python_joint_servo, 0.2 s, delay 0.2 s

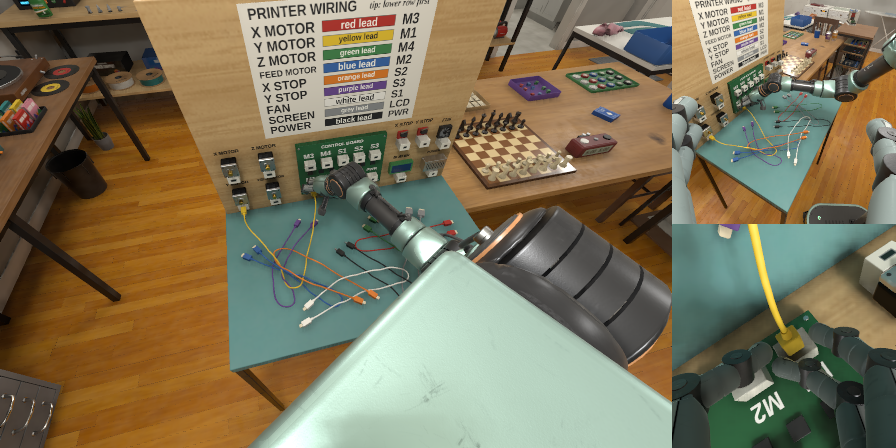R joints 10 28 82 23 -50 -40, 626 -453 87, 67 -11 -73, 61 65 46, 13, tips 0 -17 140, 12 27 148, -12 -2 139. L joints -15 146 116 45 66 148, 433 128 554, 0 -96 -29, -100 0 0, 126, tips 0 75 145, 12 -74 147, -12 -74 147. Torso joints 791. Base. Camera 110 -52 746, 45 -42 -78, -68 -73 0
right.servo_j([0.181, 0.497, 1.430, 0.400, -0.876, -0.703])
right.gripper.move(0.013)
right.move_thumb(0.000, -0.017, 0.140)
right.move_index(0.012, 0.027, 0.148)
right.move_middle(-0.012, -0.002, 0.139)
left.servo_j([-0.259, 2.556, 2.032, 0.779, 1.153, 2.576])
left.gripper.move(0.126)
left.move_thumb(0.000, 0.075, 0.145)
left.move_index(0.012, -0.074, 0.147)
left.move_middle(-0.012, -0.074, 0.147)
torso.move(0.791)
base.move(0.000, 0.000, 0.000)

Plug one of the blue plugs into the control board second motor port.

right.servo_j([0.180, 0.497, 1.430, 0.399, -0.876, -0.702])
right.move_thumb(0.000, -0.020, 0.144)
right.move_index(0.012, 0.022, 0.147)
right.move_middle(-0.012, -0.002, 0.138)
